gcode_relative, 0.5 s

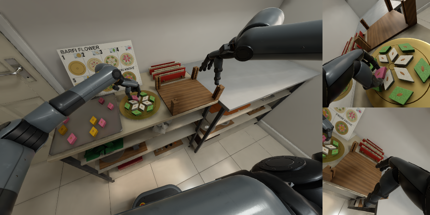R 498 -346 229, 0 0 -100, 100 0 0, 96, tips 17 -13 122, 29 106 123, 6 107 125, -18 107 121. L 659 14 41, 0 0 -100, -37 93 0, 16, tips 16 -22 124, 25 -64 125, 6 -44 65, -13 -41 58. Camera 126 -20 497, 65 -17 -74, -25 -97 0

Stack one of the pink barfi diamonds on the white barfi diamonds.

T2 G91 G1 X0.0 Y-0.6 Z1.1 A0.0 B-0.1 C0.3 S17.7
T2 M100 (thumb) -1.1 9.2 1.0
T2 M100 (index) 1.0 -9.0 2.0
